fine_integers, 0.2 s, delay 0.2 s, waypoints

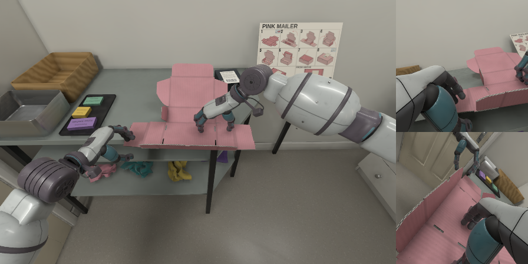R 742 -69 26, 18 -4 -98, 4 100 -3, 90, tips 21 3 153, 30 113 154, 6 113 155. L 637 245 35, 43 -41 -80, -90 -13 -41, 48, tips 21 -24 153, 30 -92 155, 5 -92 155. Base. Head 0 46. Camera 227 1 528, 70 0 -72, 0 -100 0
74151,-6869,2583,615,29623,-552,9005,2142,254,15299,2969,11299,15418,561,11299,15461,63682,24549,3479,-21471,20686,-9839,4761,2143,-2408,15300,3018,-9236,15485,535,-9181,15481,0,0,0,-7,7989

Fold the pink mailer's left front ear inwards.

74217,-7217,1126,603,29615,-1377,8702,2150,242,15298,3075,10853,15593,596,11266,15461,58854,19548,746,-20111,18979,-9482,4721,2091,-2427,15293,3030,-9156,15491,537,-9181,15477,-10,-60,8,10,7970
